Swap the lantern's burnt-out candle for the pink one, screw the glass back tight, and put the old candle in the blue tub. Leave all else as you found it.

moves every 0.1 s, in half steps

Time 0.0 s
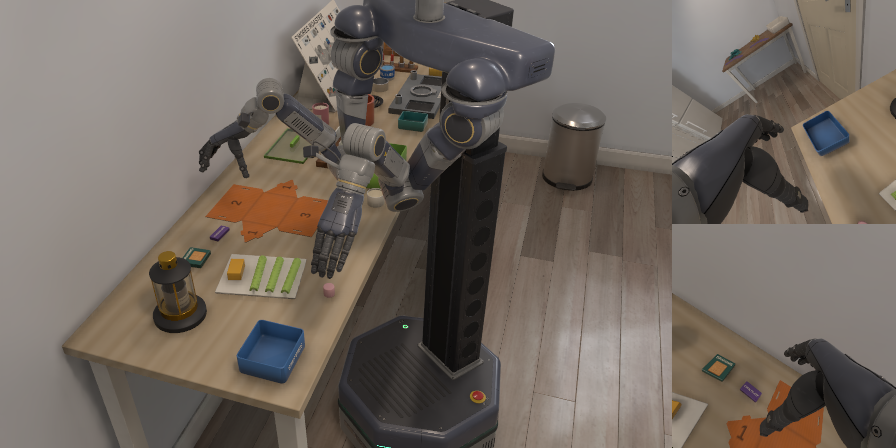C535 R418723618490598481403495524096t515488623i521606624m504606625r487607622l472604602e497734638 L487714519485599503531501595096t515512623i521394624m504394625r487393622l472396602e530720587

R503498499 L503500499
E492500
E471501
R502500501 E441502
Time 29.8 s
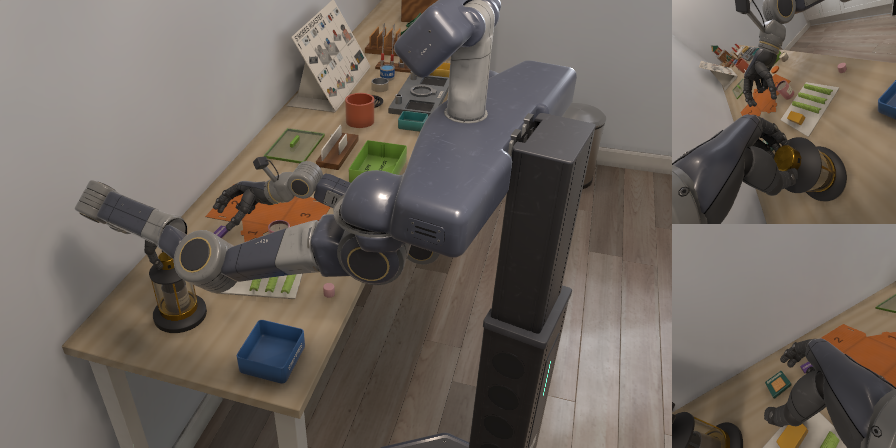C535 R423733581429561466458500591072t515503624i524590625m507591626r490540566l478539559e541731551 L398729535500600500443500418031t515476624i521430626m503430625r488435622l472433610e440680470

Lt505458481i499527491m501513496r500502500l500502500
Lm501514496
Lt505460482i498526491
Lt504462484i498525492m501513496
Lt504464486i499524493m501512496
R505500501 Lt504467487i500523493m501511496
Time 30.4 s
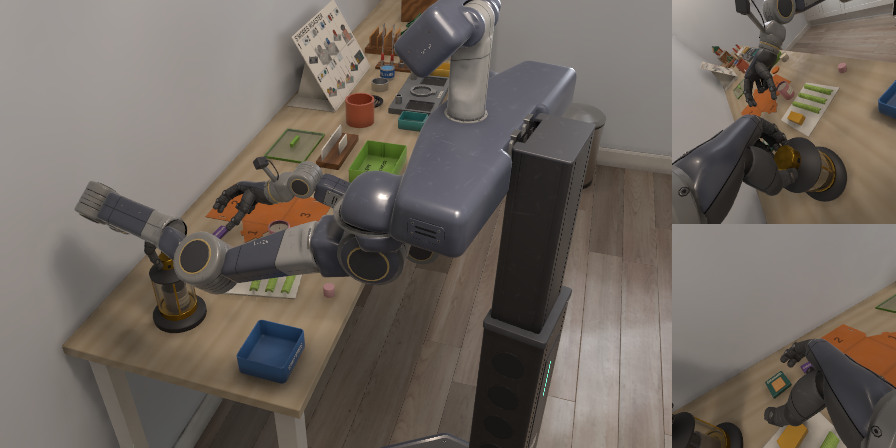C535 R423733580429561466458500591072t515503624i524590625m507591626r490540566l478539559e541731551 L398729535500600500443500418031t515476624i521429626m504430625r488437622l472435610e440680469

Lt503469489i499521494
Lt503470490m501510497
Lt503471490i499520494
Li499519494
L504500500500486500500t503472491i499519495m500509497
L504500500498462501500t503470489i499520494m500510497e500528449
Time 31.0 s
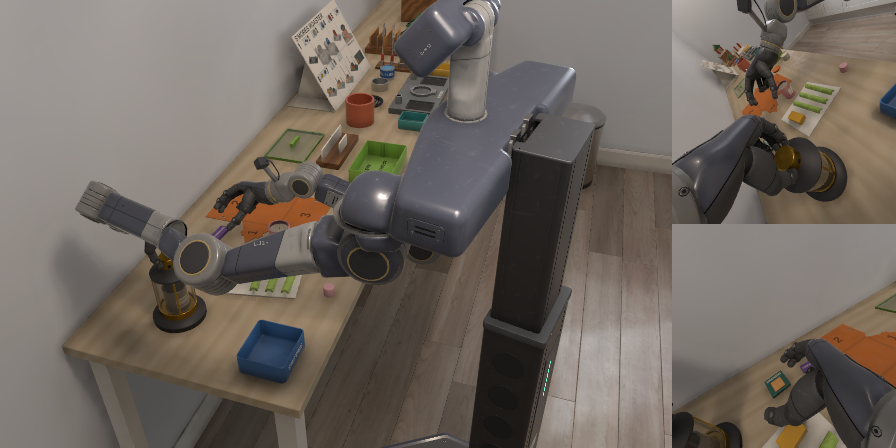C535 R423733581429561466458500591072t515503624i524590625m507591626r490540566l478539559e541731551 L398729535500600500446500416031t515476624i522430626m504430625r488437622l472435610e440681468

R502498499 L503500501498436501500t504468489i499520494
L502502499500414500500
L503500501501402502500t508467488
L503500501501400502500e530558452
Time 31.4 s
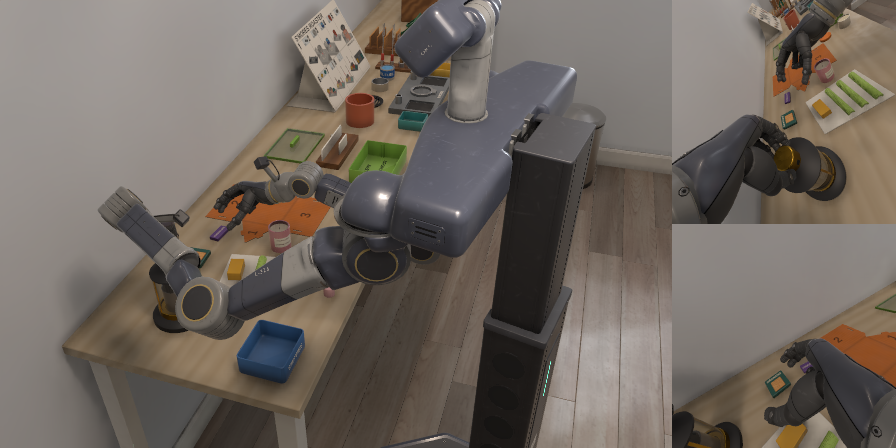C535 R423733581429561466458500591072t515503624i524590625m507591626r490540566l478539559e541731551 L398728535500600499502499400031t513476624i522430626m504430625r488437622l472435610e443692451

L503500501500400500500e540572493
L503500501500398500500e538564517
L503500501498396501500t505473491i498517495m501509497
L503500501498394501500t502490498i499507499m500503499
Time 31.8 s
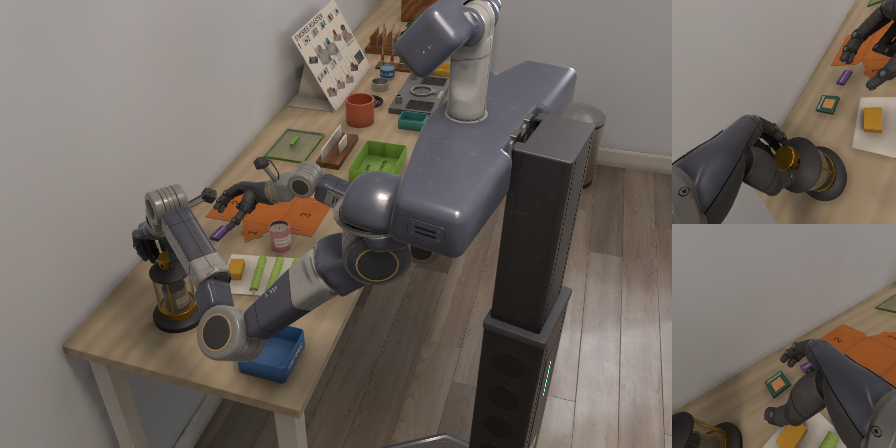C535 R423733581429561466458500591072t515503624i524590625m507591626r490540566l478539559e541731551 L398728536500600500570500429031t515476624i522430626m504430625r488437622l472435610e450704451

L502500499498392501500t499500500i501500500m500499500
L502500499498390501500t499500500i501500500m499500500
L502500499498388501500i500501500m500501500e495478586
L502500499498388501500t502493499i498505499r500498500l500498500
